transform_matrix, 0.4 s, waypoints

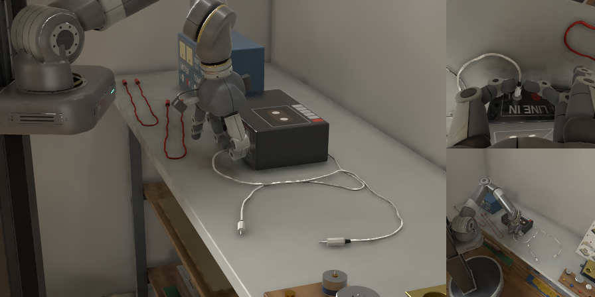R 443 -74 32, 12 18 -98, -48 87 10, 13, tips 0 -20 158, 30 109 170, 0 16 160, -30 104 171. Base. Camera 548 -1497 571, -8 93 -35, 100 8 -1
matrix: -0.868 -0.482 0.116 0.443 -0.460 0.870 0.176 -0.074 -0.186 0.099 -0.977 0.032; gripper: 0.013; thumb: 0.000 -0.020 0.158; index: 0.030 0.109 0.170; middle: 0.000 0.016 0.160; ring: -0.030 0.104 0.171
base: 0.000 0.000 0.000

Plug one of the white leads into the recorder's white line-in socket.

matrix: -0.869 -0.476 0.133 0.439 -0.450 0.873 0.187 -0.075 -0.205 0.103 -0.973 0.031; gripper: 0.003; thumb: 0.000 -0.018 0.158; index: 0.030 0.125 0.157; middle: 0.000 0.008 0.160; ring: -0.030 0.125 0.156
